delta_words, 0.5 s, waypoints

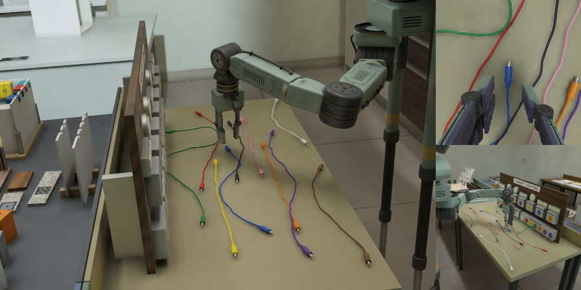R -13 661 1556, -4 99 11, 94 0 35, 35. Base. Camera 723, -3 41 91, 100 7 0

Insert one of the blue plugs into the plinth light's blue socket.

R left 1 down 33 cw 3 close 18 B500499500
